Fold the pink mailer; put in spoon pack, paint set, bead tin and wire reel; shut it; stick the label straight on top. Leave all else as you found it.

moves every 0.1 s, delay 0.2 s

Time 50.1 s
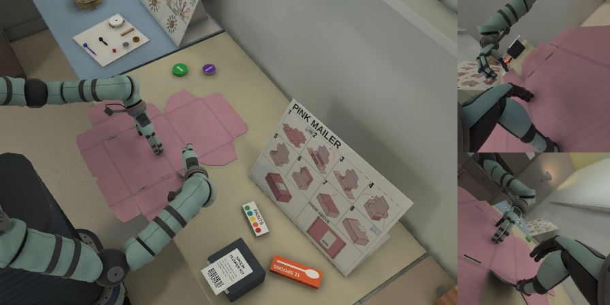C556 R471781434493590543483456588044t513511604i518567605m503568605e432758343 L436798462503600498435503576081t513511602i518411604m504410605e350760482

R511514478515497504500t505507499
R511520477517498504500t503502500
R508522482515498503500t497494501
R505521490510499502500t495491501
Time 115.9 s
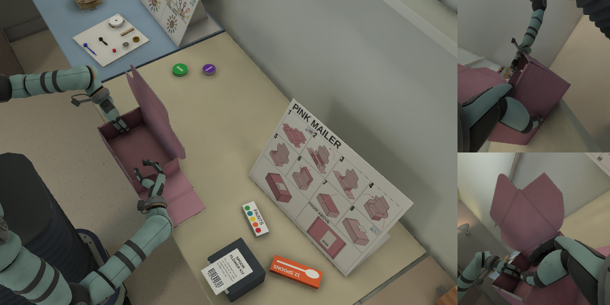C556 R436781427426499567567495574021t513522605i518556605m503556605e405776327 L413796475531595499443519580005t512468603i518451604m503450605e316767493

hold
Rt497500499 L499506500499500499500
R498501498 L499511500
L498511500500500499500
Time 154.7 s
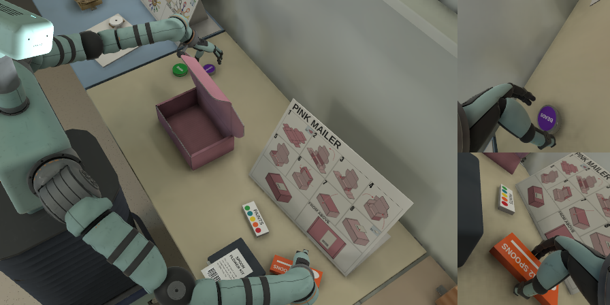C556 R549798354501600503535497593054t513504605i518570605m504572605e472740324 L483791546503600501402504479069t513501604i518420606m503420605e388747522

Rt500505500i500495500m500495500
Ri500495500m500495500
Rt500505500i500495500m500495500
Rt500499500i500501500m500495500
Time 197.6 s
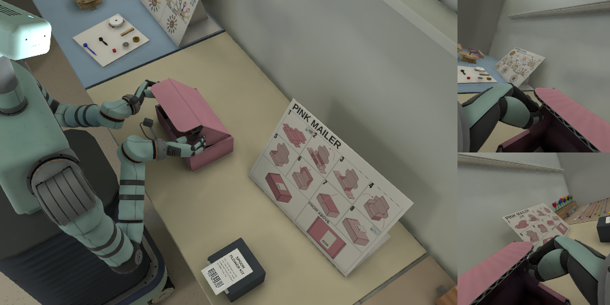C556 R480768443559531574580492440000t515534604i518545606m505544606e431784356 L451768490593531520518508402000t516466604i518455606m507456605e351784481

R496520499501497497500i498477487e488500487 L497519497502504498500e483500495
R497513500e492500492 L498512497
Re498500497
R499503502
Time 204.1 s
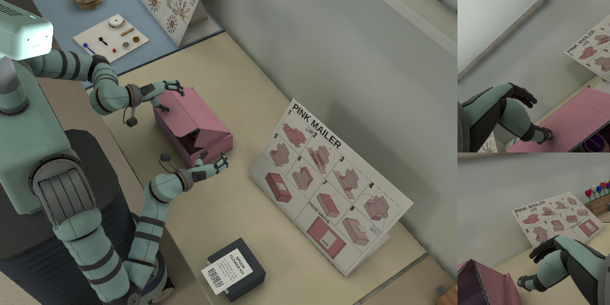C556 R493770433521537590598488482048t513509605i518570606m504570605e442771328 L461749465553582519433555450052t513493605i517429606m504428606e395758506

R517497518486488500500e550469507
R517497518486487500500e547467510
R517497518486487500500e543465513
R516497518486488500500e539464516
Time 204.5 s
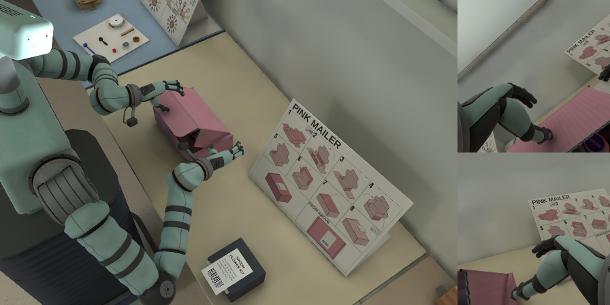C556 R501770441505555583599486504071t513498605i518581606m503581606e464758331 L461749465553582519433555450052t513493605i517429606m504428606e395758506

R516498519487488500500e535464519
R516498519487487500500e532465521
R515498518486487500500
R515498518486488500500
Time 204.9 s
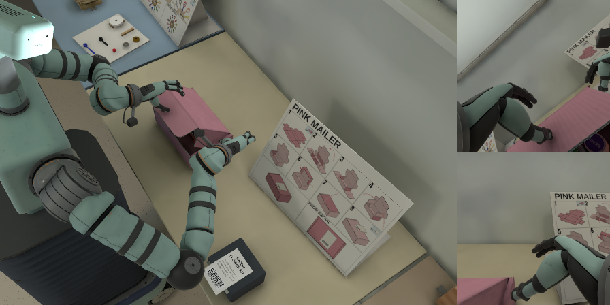C556 R509770449490571570596489526071t513497605i518581606m503581606e479742339 L461749465553582519433555450052t513493605i517429606m504428606e395758506

R515499519486488500500
R513500520487488501500
R512500520487488500500
R507502522487488500500
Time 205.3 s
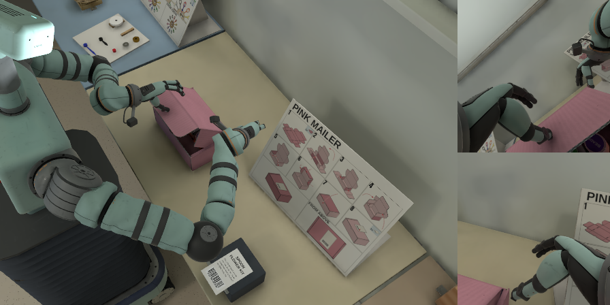C556 R515771457478584550589497545071t513497605i518581606m503581606e488730352 L461749465553582519433555450052t513493605i517429606m504428606e395759506

R500505526489489500500
R492509530491490500500
R486513534491491500500
R480515538492491501500
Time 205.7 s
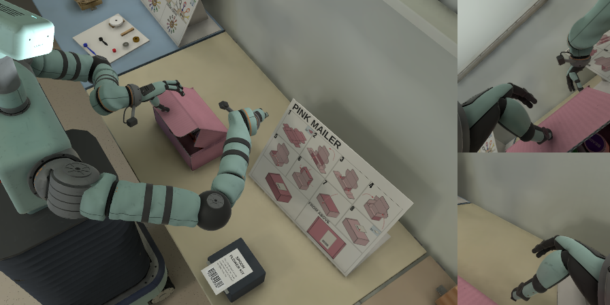C556 R516775468471590531580506559071t513497605i518581606m503581606e491726368 L461749465553582519433555450052t513493605i517429606m504428606e395759506

R476517540493492501500
R475518540494492500500
R476517537495493500500
R484510522497496500500
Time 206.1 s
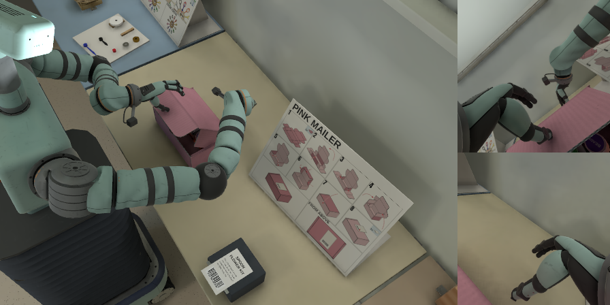C556 R507783485466593516571514569071t513497605i518581606m503581606e487729390 L461749465553582519433555450052t513493605i517429606m504428606e395759506

hold
hold
hold
hold
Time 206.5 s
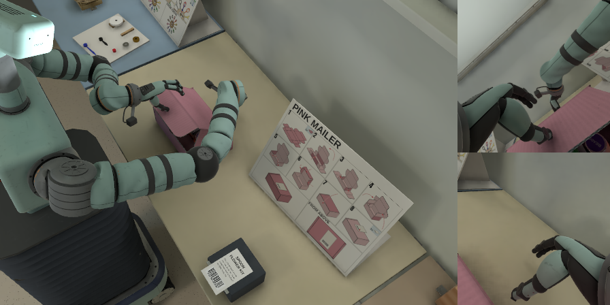C556 R503786491465593512569516571071t513497605i518581606m503581606e484730397 L461749465553582519433555450052t513493605i517429606m504428606e395759506

hold
R494498500500498500500 L496505498502496498500
R488498500500497500500 L493511495503493496500
R486498500500496500500 L496514497502495496500
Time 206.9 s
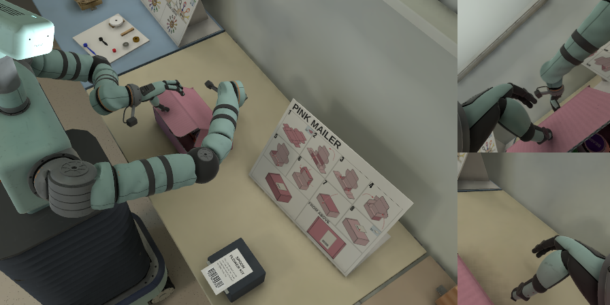C556 R502786491465593512568516572071t513497605i518581606m503581606e484730397 L461750465554582521435556449052t513493605i517429606m504428606e394760504

R488498500500496500500 L501515501502498497500e497494510
R493499500 L504515503502500498500t501501500
L505514504501500498500t501501500
L507514505
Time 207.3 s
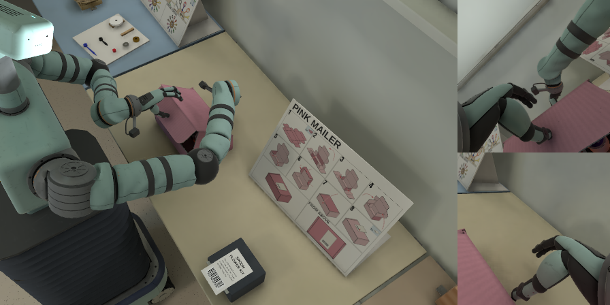C556 R498786491465593510564516575071t513498605i518581606m503581606e484730396 L461756465557578527440561448052t512493605i517429606m504428606e393760506

L509513506500500501500
Rt500499499 L510512507496501506500
L510512507494502509500e502490510
L506512504497501504500t500497500e502492508
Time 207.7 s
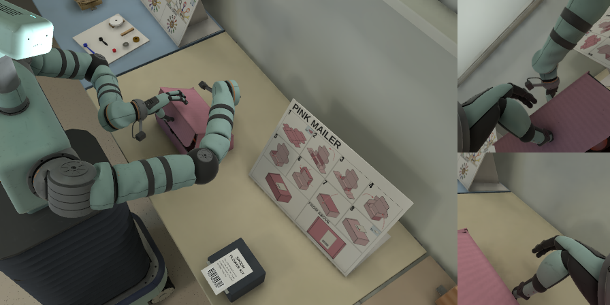C556 R498786491465593510564516575068t512500605i518581606m503581606e484730396 L464763467554580524438558447055t513496604i517429606m504428606e392758509

Rt501496499 L500512501501499497500t500495500e499498503
Rt501495499 L496513499505498492500
L494514497507498490500t500494500
L494513496506499492500
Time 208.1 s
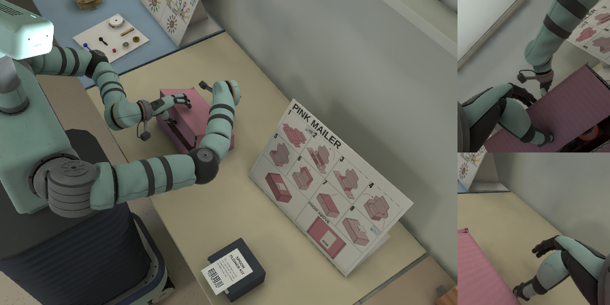C556 R498786491465593510564517575068t512500604i518581606m503581606e484730396 L465769468555580525439559447055t513496604i517429606m504428606e392757510

Rt501494500 L495512496504500495500t499495501
L495507497498501503500
Rt501493499 L495503498492502511500e498499503
L496501498490502515500t500496500i500499500m499501500e499498503
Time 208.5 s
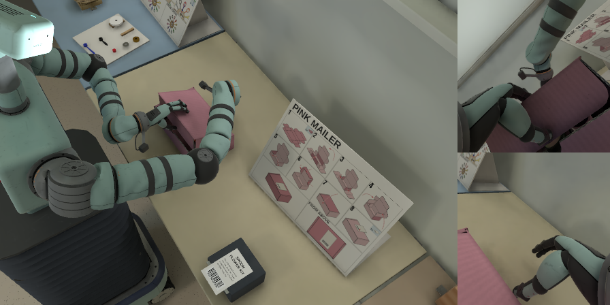C556 R498786491465593510564517575068t512500605i518581606m503581606e484730396 L462774467557578527441561448055t513494605i517427606m504426605e390760509

L497501498490502516500t501492500i500503500m500503500e499499502
Rt501493499 L497501499489503515500
R498498499t501494499 L497501499489503515500t501495500
L498502499490502515500t500497500i500502500
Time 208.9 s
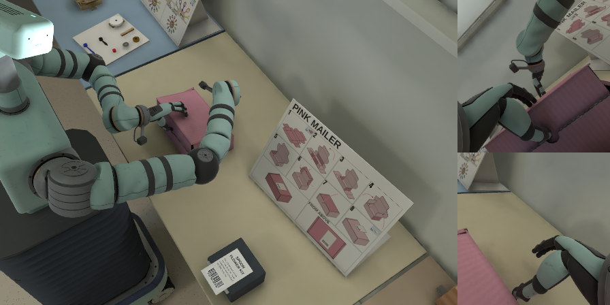C556 R498786491465593510564516575070t512498604i518581606m503581606e484730396 L461775466541591513428540443050t513490605i517429606m504426605e389760510

L498502499490502515500e502497502
Rt502496499 L499503500489503515500t500494499i500504499m500505499
L499504501489503515500t500498500i500502500m500504500
L500506501489503515500t500497500i500503500m500505500
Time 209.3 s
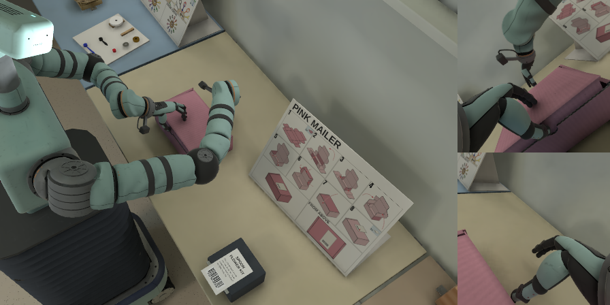C556 R498786491465593510564516575073t513495604i518581606m503581606e484730396 L460777465519598496420513442046t513488605i517431605m504427605e389759510

Rt501499500 L500506501490502514500t500503500i500498500m500501500
Rt501500500 L500503500494501508500t499508500i500495500m499499500
Rt501501500 Lm499498501
Rt500501500 Lm499498502
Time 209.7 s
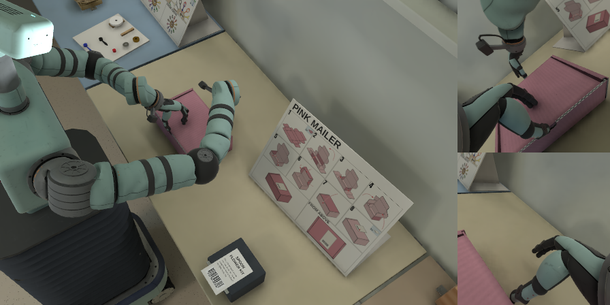C556 R498786491465593510564516575074t513494604i518581606m503581606e484730396 L460778465500599483418491444045t513488605i517431605m504429604e391758510

Rt500502500 L498503499500500501500m499498502
Rt499502501
Lm499498503
R500496499 L499502500
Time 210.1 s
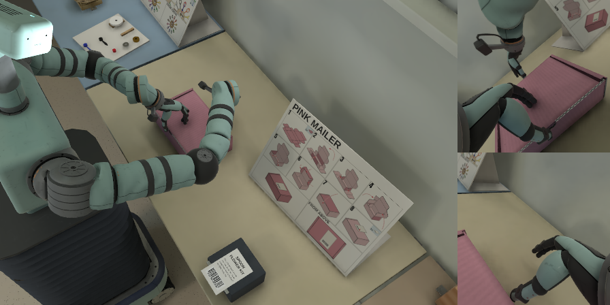C556 R497786491465593510564516575072t514496604i518581606m503581606e484730396 L460778465500599483417491444052t512493605i517428605m504429604e391757510

R505482496500500499500t499501500 L499497500m499497503
R510468490500500498500e511481489 L498491500t500498500i500502500m499501502
R510469479501501496500t500501500 L499480502500501500500t500496500i500504500m500503500
R508478467502503493500 L499472507500504500500i500504500
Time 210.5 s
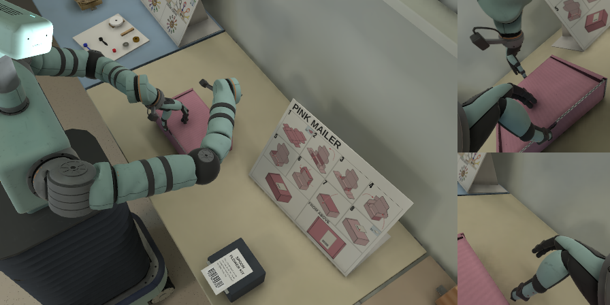C556 R500779489466594510565515575071t513497605i518581606m503581606e486726394 L459777465499599483418490444053t512493605i517428605m503427607e392757511

R507486458503504491500 L499478518501510499500t501496500m501503499
R506492454503504490500 L500490529502515498500t501488498i500508499m500505498
R505494453503504490500 L500495535502518498500t500499500i500501500m500502499
R505494453503504490500 L499496536502519498500m500500499
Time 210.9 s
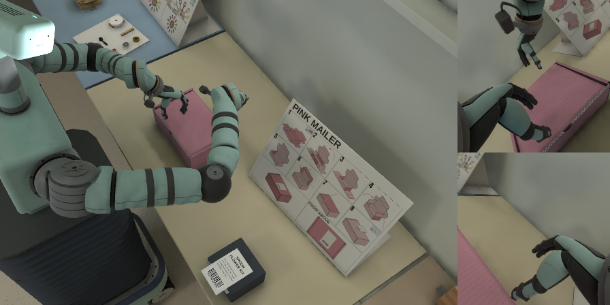C556 R505772469482597517571501571070t513498605i518581606m503581606e492722374 L460769475498599485409492460038t513485604i517435605m504434605e389753517

R506494452503504490500 L500496536502518497500m500498500
R506494452503504490500 L500496536502518497500
R506495452503504490500 L499496535503519498500
R506495456503504490500 L499496535503519498500
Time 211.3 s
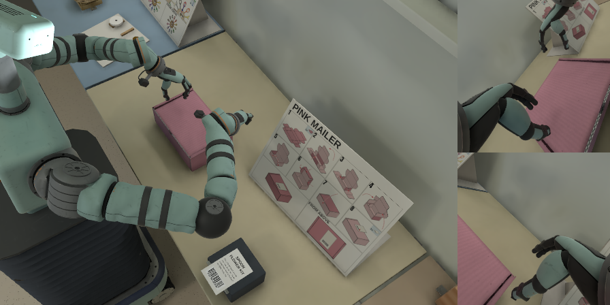C556 R508770451496597522574488566070t513498605i518581606m503581606e491720351 L460767490498599487401496484043t512488605i517433605m504433605e377751525

R503497473501502494500 L500496535502518498500
R500498492 L500496535502518498500
R499499500 L500496536502519498500e495495504
L500496536503519498500e499495502
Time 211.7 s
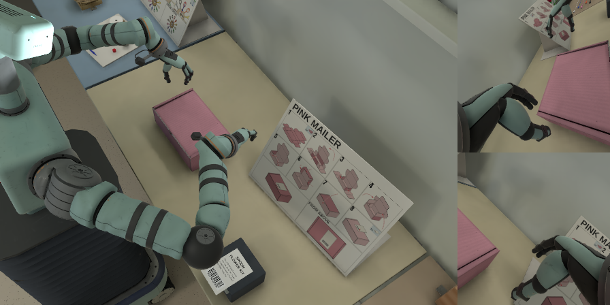C556 R510769439506597525574479563070t513498605i518581606m503581606e487719340 L460766505498600491401499512044t512489605i517433605m504432605e371747530

L499496535503518498500e502494503
L499496534503518498500
L500496534503519497500
L500495535503519498500
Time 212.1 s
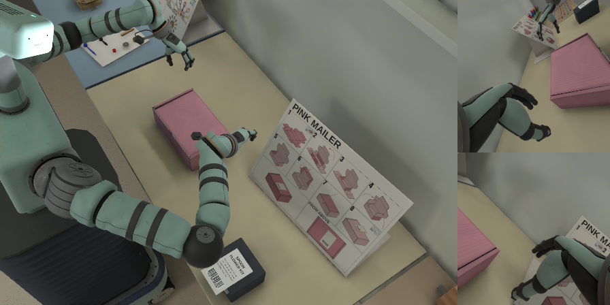C556 R510769439506597524575479563070t513498605i518581606m503581606e487719340 L460765522499600495408501539044t512489605i517433605m504432605e371744531

L499495536503518498500
L499496533502517498500
L499497519502510499500
hold
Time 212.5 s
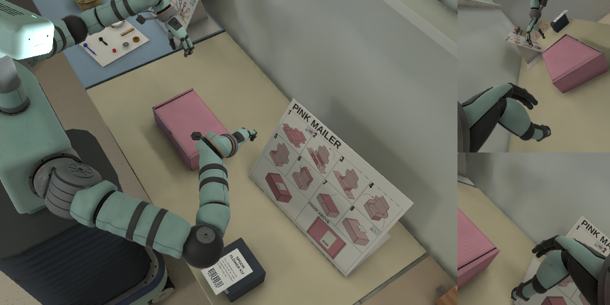C556 R510769439506597524575479563070t513498605i518581606m503581606e487719340 L460764538501600497423503563044t512489605i517433605m504432605e377739532

L499498499501500500500
hold
B499500499
B492496493
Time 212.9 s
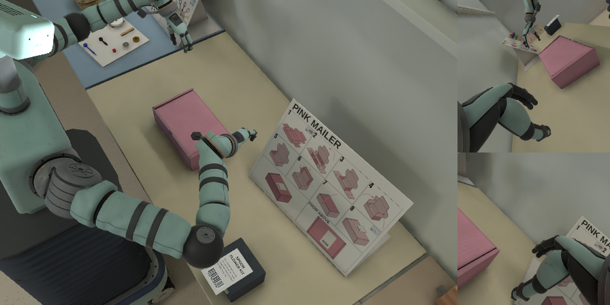C556 R510769439506597524575479563070t513498605i518581606m503581606e487719340 L460763539501600498424502565044t512489605i517433605m504432605e378738532

B478491482
B464486470
B456483462
B453481460
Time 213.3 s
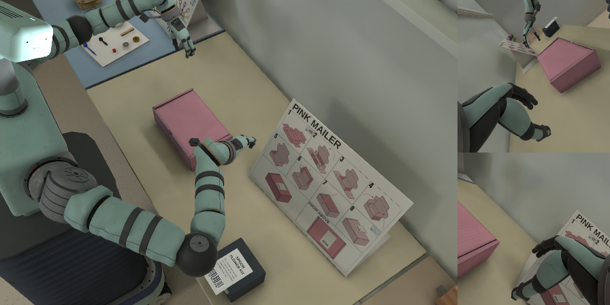C556 R507770426507597523578480559070t513498605i518581606m503581606e477719325 L463765528501600498428502569044t512489605i517433605m504432605e378738524

B456482463
B465486471
B479492482
hold
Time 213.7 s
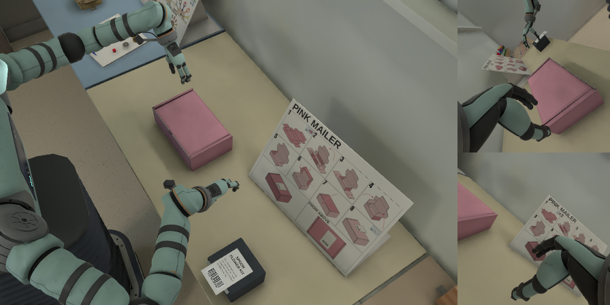C556 R494768391510597524584479550070t513498605i518581606m503581606e456719298 L461762498501600499436502577044t512489605i517433605m504432605e380738506

hold
hold
L499498499
hold
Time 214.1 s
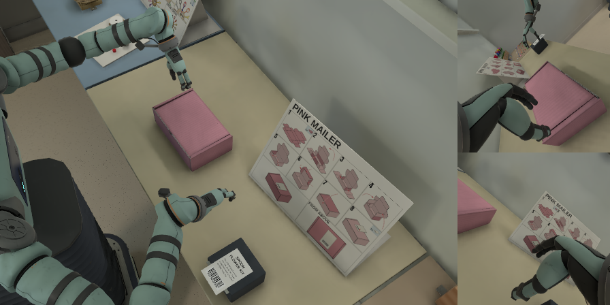C556 R494770391510597523585480550070t513498605i518581606m503581606e454719296 L463764498501600498437502577044t512489605i517433605m504432605e380738504

hold
hold
hold
hold
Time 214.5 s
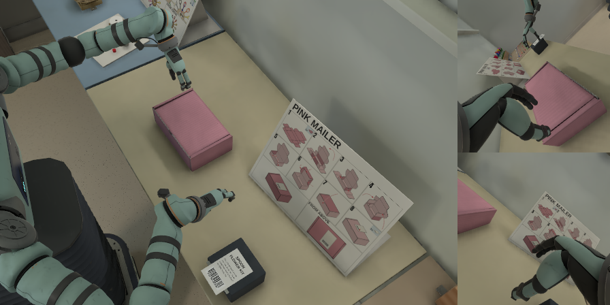C556 R493769390510597523584479549070t513498605i518581606m503581606e453719296 L461763497501600499437502577044t512489605i517433605m504432605e379738505

hold
R493500486502502493500t500503500i500497500m500496500
R487502472503503485500t500509500i500492500m500490500
R485503467504503483500t500511500i500490500m500488500
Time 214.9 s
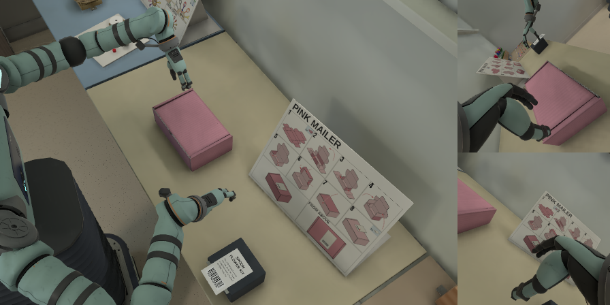C556 R493770388514596524584475548069t513498605i518580606m503580606e452720293 L462764497501600498437502578044t512489605i517433605m504432605e380738505

R486503468504504483500t500510500i500490500m500488500
R487504469504504483500t500510500i500491500m500490500
R487504470504504483500t500509500i500491500m500495500
R487504470504504482500t500503500i500496500m500496500
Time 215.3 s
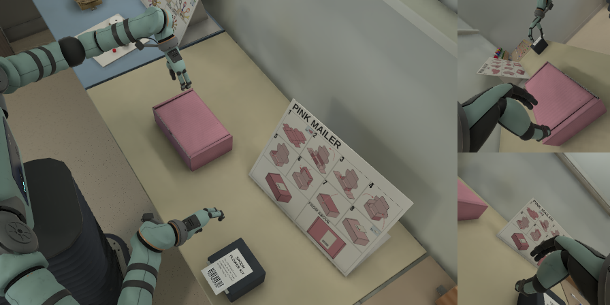C556 R488771374540587528577452542045t513510605i517569606m504566606e440724281 L462763497501600498437502577044t512489605i517433605m504432605e380738504

R486504469504504482500t500502500i500496500e474507482
R486505469504504483500t500501499i500496499m500497499
R487505469504504483500t500507499i500493499m500497499
R487505469504504482500t500502500i500500499m500500499
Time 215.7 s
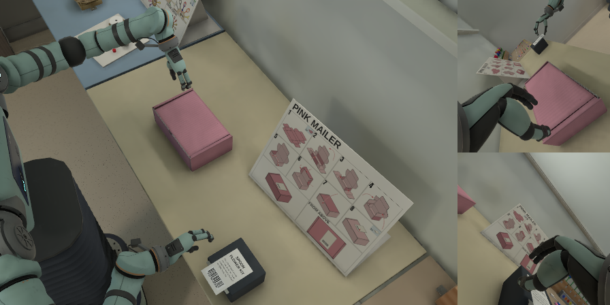C556 R483773360562572530564431534035t513515605i517563606m504562605e428727272 L462763497501600498437502578044t512489605i517433605m504432605e380738504

R487505469503504482500i500502500m500501500
R488505470503504483500t500498500
R490506472504503484500e485511496
R497508477503502488500
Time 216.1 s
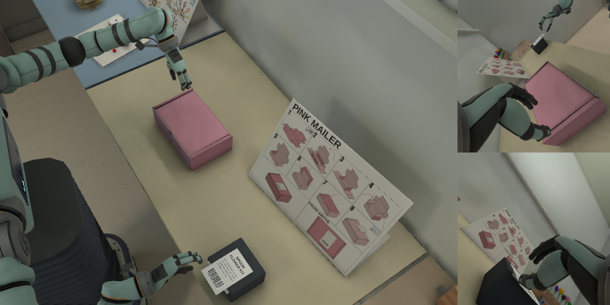C556 R478775347580552529546415526032t513517605i517562605m504562605e418731267 L462763497501600498437502578044t512489605i517433605m504432605e380738504

R506511483502502492500
R514513489501502495500
R518514493
R512508497
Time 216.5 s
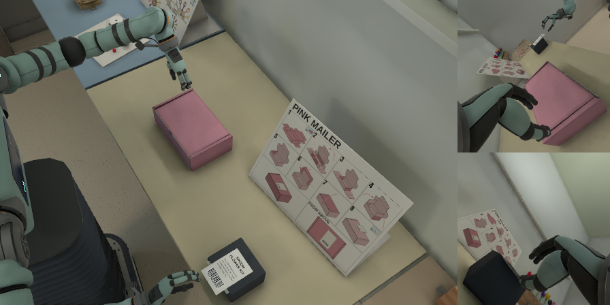C556 R482780339588539529533408522033t513516604i517562605m504562605e415736268 L462763497501600498437502578044t512489605i517433605m504432605e380738505

hold
hold
hold
hold
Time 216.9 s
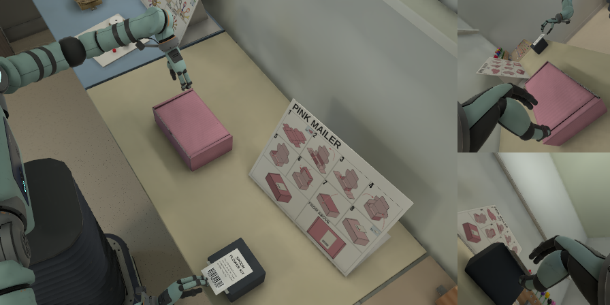C556 R484782338588539528534408522033t513516604i517562605m504562605e416738269 L462763497501600498437502578044t512489605i517433605m504432605e380738505

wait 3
R505498504t500505500i500496500m500496500
R511498509
R514499510t500505500i500495500m500496500
R513499509t500502500i500499500m500500501
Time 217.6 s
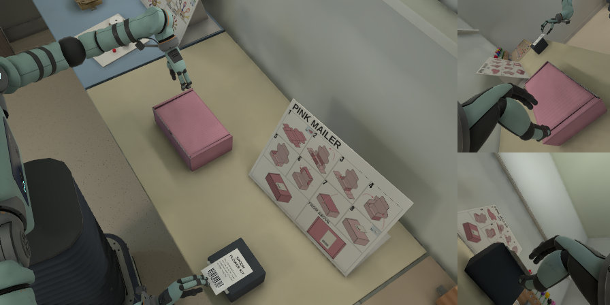C556 R486782339588539528534408522030t513518604i517561605m504561605e417739270 L462763497501600498437502578044t512489605i517433605m504432605e380738505

R507498505t500507499i500495499m500498500
Rt500501500i500499500m500499500
Rt500507498i500495499m500497499
Rt500499501i500500501m500498500
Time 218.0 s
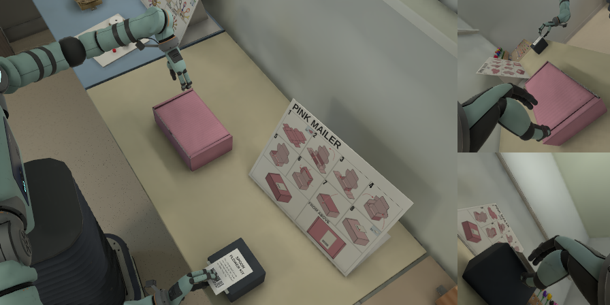C556 R491782342588539528534408522021t513523604i517556605m504558605e419741272 L462764497501600498437502578044t512489605i517433605m504432605e380738505

Rt500502500i500497500m500495500
Rt500501501i500497500
Rt500503500i500495500m500495500
Rt500503500m500495500
